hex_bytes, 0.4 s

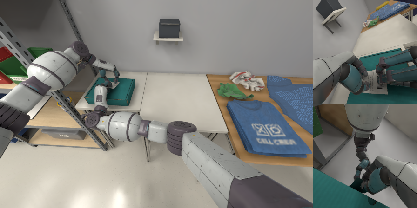R -316 491 588, 6 35 93, 7 -94 35, 0, tips 22 50 153, 30 65 154, 6 67 154. L -310 497 661, 0 100 0, -91 0 -40, 19, tips 22 -38 153, 30 -77 154, 6 -77 154. Base. Head 0 48. Camera 584, 0 74 67, 100 0 0

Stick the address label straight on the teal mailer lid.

8027FB80C800800800FED80E80C800800800800800800800801805852800800800D7E800800800800800800800800800800800800800800
